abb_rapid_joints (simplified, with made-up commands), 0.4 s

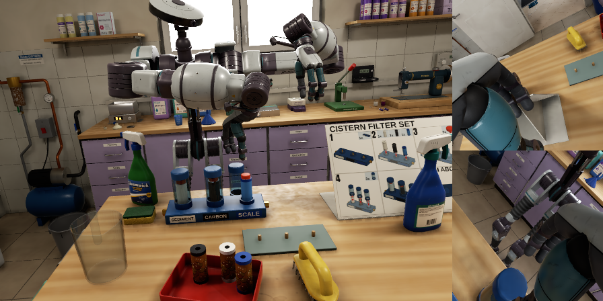R joints 109 -2 -96 75 122 -107 -125, 554 195 177, -1 0 -100, -90 -43 1, 68, tips 21 14 153, 30 102 155, 6 102 154. L joints 135 95 -95 133 73 -84 52, 506 460 351, 0 -1 -100, -96 -27 0, 46, tips 21 -25 153, 30 -91 155, 6 -91 155. Torso joints 512. Base. Camera 1613 166 522, -95 0 -31, 2 100 -7
T_ROB_R: MoveAbsJ [109.1,-2.3,-96.5,75.5,122.4,-106.6,-124.9], v10, fine, tool0;
T_ROB_R: g_MoveTo 67.7;
T_ROB_R: Set_thumb [20.9,13.9,153.4];
T_ROB_R: Set_index [29.6,101.9,154.9];
T_ROB_R: Set_middle [5.7,102.1,154.4];
T_ROB_L: MoveAbsJ [134.9,94.9,-95.2,132.6,73.3,-84.2,52.3], v10, fine, tool0;
T_ROB_L: g_MoveTo 46.2;
T_ROB_L: Set_thumb [21.3,-24.6,153.0];
T_ROB_L: Set_index [30.4,-91.1,154.6];
T_ROB_L: Set_middle [5.7,-91.3,154.8];
Set_torso [512.1];
Set_base [0.0,0.0,0.0];

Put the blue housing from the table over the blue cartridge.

T_ROB_R: MoveAbsJ [106.7,-2.5,-97.6,74.8,120.0,-105.4,-126.0], v100, fine, tool0;
T_ROB_R: g_MoveTo 67.9;
T_ROB_R: Set_thumb [21.0,14.1,153.4];
T_ROB_R: Set_index [29.5,101.2,154.9];
T_ROB_R: Set_middle [5.7,102.5,154.4];
T_ROB_L: MoveAbsJ [135.0,95.0,-95.1,132.6,73.4,-84.3,52.3], v10, fine, tool0;
T_ROB_L: g_MoveTo 46.3;
T_ROB_L: Set_thumb [21.3,-24.1,153.0];
T_ROB_L: Set_index [30.3,-91.0,154.6];
T_ROB_L: Set_middle [5.7,-91.2,154.8];
